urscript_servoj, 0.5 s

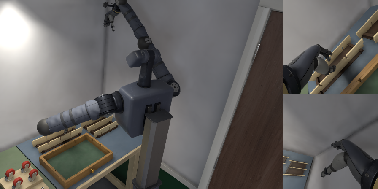R joints 134 -7 -94 8 -85 96 -164, 629 -85 815, 0 0 -100, 100 0 0, 96, tips 15 -12 123, 21 106 124, 4 106 125, -13 107 122, -28 104 102. L joints 41 59 -81 99 5 -37 78, 530 289 110, 16 -1 -99, -98 7 -17, 33, tips 15 -27 124, 22 -86 129, 4 -65 125, -9 -31 69, -18 -30 85. Torso joints 925. Base. Camera -925 786 1301, 68 -55 -49, -56 -82 12
servoj([2.3387, -0.1254, -1.6332, 0.1469, -1.4758, 1.6797, -2.8681]) # right
rq_move(0) # right
set_thumb([0.015, -0.012, 0.123]) # right
set_index([0.021, 0.106, 0.124]) # right
set_middle([0.004, 0.106, 0.125]) # right
set_ring([-0.013, 0.107, 0.122]) # right
set_little([-0.028, 0.104, 0.102]) # right
servoj([0.7215, 1.0270, -1.4084, 1.7298, 0.0905, -0.6489, 1.3661]) # left
rq_move(167) # left
set_thumb([0.015, -0.027, 0.124]) # left
set_index([0.022, -0.086, 0.129]) # left
set_middle([0.004, -0.065, 0.125]) # left
set_ring([-0.009, -0.031, 0.069]) # left
set_little([-0.018, -0.030, 0.085]) # left
set_torso([0.925])
set_base([0.000, 0.000, 0.0000])

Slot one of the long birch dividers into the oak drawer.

servoj([2.3380, -0.1327, -1.6337, 0.1325, -1.4762, 1.6799, -2.8751]) # right
servoj([0.6964, 1.0048, -1.4001, 1.6901, 0.0599, -0.6288, 1.3814]) # left
set_middle([0.004, -0.064, 0.126]) # left
set_ring([-0.009, -0.033, 0.067]) # left
set_little([-0.017, -0.029, 0.078]) # left
set_base([0.000, 0.000, -0.0001])
